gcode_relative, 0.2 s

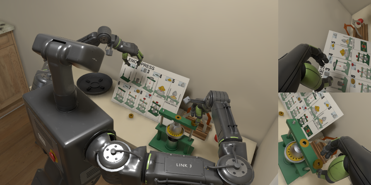R 517 -188 260, 0 0 -100, 68 73 -1, 35, tips 14 22 125, 24 72 126, 6 72 125, -10 40 66, -21 39 60. L 521 238 334, 31 2 -95, -73 64 -23, 34, tips 14 -22 124, 24 -71 125, 6 -71 125, -10 -40 66, -21 -39 60. Base. Camera -208 -533 977, 56 55 -62, 73 -68 7

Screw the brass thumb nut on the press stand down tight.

T1 G91 G1 X0.4 Y0.3 Z-1.3 A0.3 B0.0 C4.8 S34.7
T2 G91 G1 X0.5 Y0.0 Z-0.2 A0.0 B0.0 C0.0 S34.4
